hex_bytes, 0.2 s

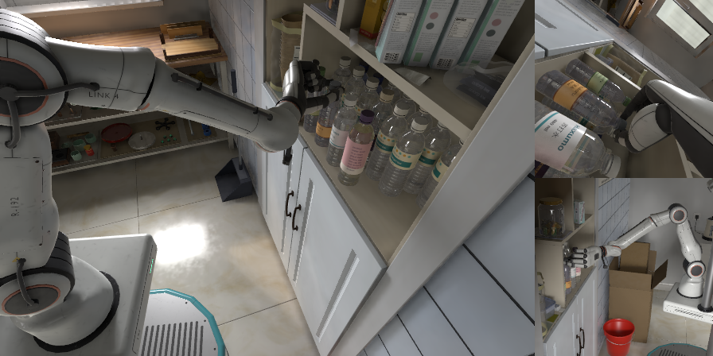R 179 409 726, 88 5 47, -47 0 88, 11, tips 23 43 176, 22 88 178, 9 62 93, -14 58 82, -31 59 75. Base. Camera 613, 1 73 69, 100 -1 0

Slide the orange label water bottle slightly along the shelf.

7DD82880B8877E9801FFF8008008008008008008017FF7EF8008008007FD8057F3800800800
